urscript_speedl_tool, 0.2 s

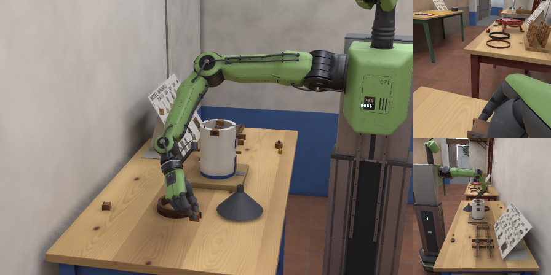R -38 746 1432, 50 86 -11, -22 0 -98, 10, tips 15 29 124, 15 65 125, 7 45 63, -10 43 56. Base. Camera 1643, 0 34 94, 100 0 0

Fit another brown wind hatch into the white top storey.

speedl(in_tool([0.047, 0.002, -0.088, 0.00, 0.00, 0.00]), a=5)
rq_move(255)
set_thumb([0.000, 0.000, 0.000])
set_index([0.000, 0.000, 0.000])
set_middle([0.000, 0.000, 0.000])
set_ring([0.000, 0.000, 0.000])
set_base([0.000, 0.000, 0.00])
